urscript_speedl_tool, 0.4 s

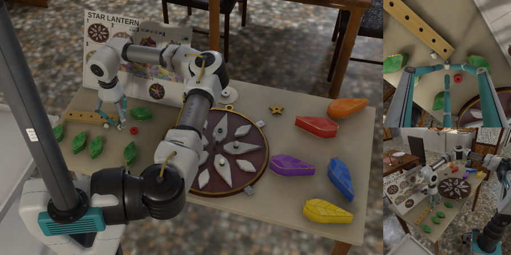R -313 1264 1049, 0 100 0, 100 0 4, 25, tips 0 -19 199, 16 9 199, -16 9 199. Base. Camera 1304, -3 78 63, 100 4 0

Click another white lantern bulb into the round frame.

speedl(in_tool([0.000, 0.000, 0.047, 0.00, 0.00, 0.00]), a=5)
rq_move(219)
set_thumb([0.000, 0.000, 0.000])
set_index([0.000, 0.000, 0.000])
set_middle([0.000, 0.000, 0.000])
set_base([0.000, 0.000, 0.000])
